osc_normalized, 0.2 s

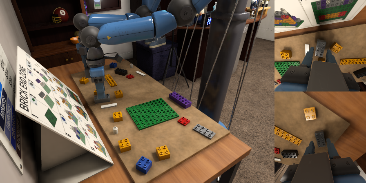R 558 -282 61, -1 0 -100, 63 -78 0, 43. L 602 -11 56, 0 0 -100, -35 -94 0, 44. Base. Camera 776 605 446, -41 -74 -54, -86 51 -4

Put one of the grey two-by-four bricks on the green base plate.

[0.000, 0.000, 0.000, 0.000, 0.000, 0.000, 0.08, 0.002, 0.007, -0.077, 0.000, 0.000, 0.000, 0.05, 0.000, 0.000, 0.000]
